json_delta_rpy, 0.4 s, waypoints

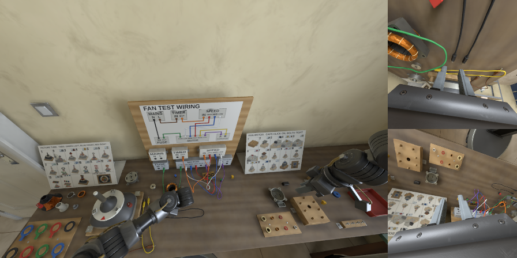R 325 -449 352, 17 11 -98, -48 88 1, 28. L 388 136 64, 9 57 -82, -99 15 0, 28. Base. Camera 134 -7 864, 74 -6 -67, -7 -100 0

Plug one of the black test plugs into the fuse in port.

{"right": {"position": {"x": -0.4, "y": 0.1, "z": 0.0}, "rotation": {"roll": 0.8, "pitch": -0.1, "yaw": -0.4}}, "left": {"position": {"x": 1.5, "y": 6.2, "z": -16.8}, "rotation": {"roll": -0.1, "pitch": 0.0, "yaw": -0.2}, "grip": 0.22}}
